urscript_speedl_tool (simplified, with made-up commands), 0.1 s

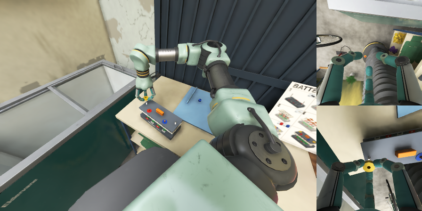R -71 419 451, 0 100 0, 14 0 -99, 23, tips 0 -20 144, 16 9 144, -16 10 144. L -484 327 12, 0 100 -1, -5 1 100, 39, tips 0 28 147, 24 -14 147, -24 -14 147. Base. Head -37 47. Camera 1391, 0 73 68, 100 0 0

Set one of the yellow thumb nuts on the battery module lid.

right: speedl(in_tool([0.003, -0.001, 0.047, 0.00, 0.00, 0.00]), a=5)
right: rq_move(241)
right: set_thumb([0.000, 0.000, 0.000])
right: set_index([0.000, 0.000, 0.000])
right: set_middle([0.000, 0.000, 0.000])
left: speedl(in_tool([0.000, 0.000, 0.000, 0.00, 0.00, 0.00]), a=5)
left: rq_move(185)
left: set_thumb([0.000, 0.000, 0.000])
left: set_index([0.000, 0.000, 0.000])
left: set_middle([0.000, 0.000, 0.000])
set_base([0.000, 0.000, 0.00])
set_head([0.00, 0.00])
